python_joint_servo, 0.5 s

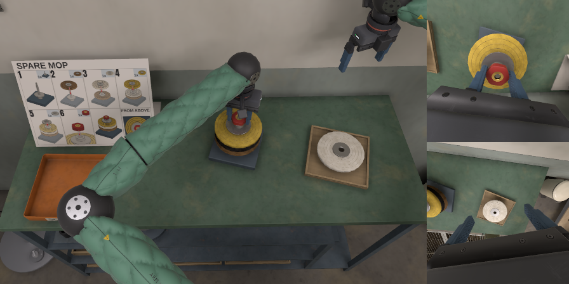R joints 132 51 -110 102 -63 98 -132, 715 -302 311, 0 0 -100, 0 -100 0, 110. L joints 103 33 -87 101 102 -97 -145, 749 50 166, 0 0 -100, 56 83 0, 46. Torso joints 454. Camera 196 329 1007, 50 -18 -85, -35 -94 -1
right.servo_j([2.304, 0.897, -1.922, 1.779, -1.096, 1.711, -2.306])
right.gripper.move(0.110)
left.servo_j([1.797, 0.569, -1.526, 1.766, 1.787, -1.694, -2.526])
left.gripper.move(0.046)
torso.move(0.454)

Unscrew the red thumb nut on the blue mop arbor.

right.servo_j([2.304, 0.896, -1.923, 1.780, -1.097, 1.710, -2.305])
left.servo_j([1.857, 0.569, -1.597, 1.765, 1.826, -1.647, -1.535])
left.gripper.move(0.036)
